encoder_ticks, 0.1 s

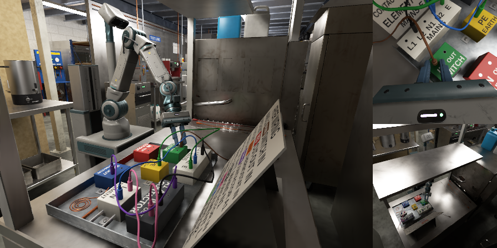R joints -12 18 -30 121 -42 14 69, 553 -188 77, 44 -42 -79, -70 -72 -1, 20. Torso joints 437. Base. Camera 865 -839 356, -39 88 -28, 91 41 1
1908,2249,1710,3426,1576,2204,2828,20,437,0,0,2048

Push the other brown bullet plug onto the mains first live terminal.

1896,2216,1711,3437,1576,2227,2825,20,438,0,0,2048
